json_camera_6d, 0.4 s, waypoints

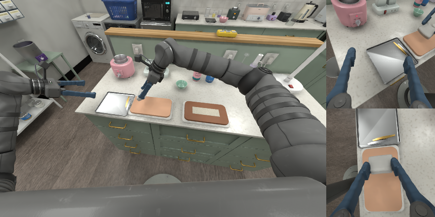R -109 -91 598, -50 52 69, 8 -77 63, 53. L -405 -106 583, 57 -10 81, 71 55 -43, 124. Camera 530, 0 -62 -79
{"right": {"position": [-0.109, -0.091, 0.598], "rotation": [-0.862, -0.374, -0.343, 0.080, -0.769, 0.635], "gripper": 0.053}, "left": {"position": [-0.405, -0.106, 0.583], "rotation": [0.404, -0.828, -0.388, 0.712, 0.551, -0.435], "gripper": 0.124}}

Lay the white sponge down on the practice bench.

{"right": {"position": [-0.108, -0.091, 0.597], "rotation": [-0.860, -0.376, -0.345, 0.078, -0.765, 0.639], "gripper": 0.053}, "left": {"position": [-0.405, -0.105, 0.583], "rotation": [0.403, -0.830, -0.386, 0.715, 0.549, -0.432], "gripper": 0.124}}
